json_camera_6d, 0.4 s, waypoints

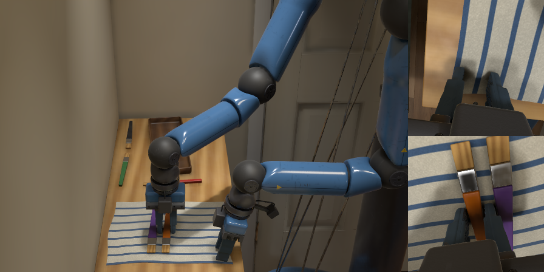R -95 230 1474, -1 86 52, -100 0 -2, 23. L 44 276 1403, -25 83 50, -2 -52 86, 30. Base. Camera 978, 1 -86 -52
{"right": {"position": [-0.095, 0.230, 1.474], "rotation": [0.017, 0.516, -0.857, -1.000, 0.002, -0.018], "gripper": 0.023}, "left": {"position": [0.044, 0.276, 1.403], "rotation": [-0.967, -0.209, -0.144, -0.016, -0.516, 0.857], "gripper": 0.030}, "base": [0.000, 0.000, 0.000]}

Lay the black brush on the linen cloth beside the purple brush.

{"right": {"position": [-0.108, 0.163, 1.489], "rotation": [0.026, 0.514, -0.857, -0.999, -0.003, -0.032], "gripper": 0.031}, "left": {"position": [0.045, 0.278, 1.404], "rotation": [-0.968, -0.208, -0.144, -0.017, -0.516, 0.857], "gripper": 0.030}, "base": [0.000, 0.000, 0.000]}
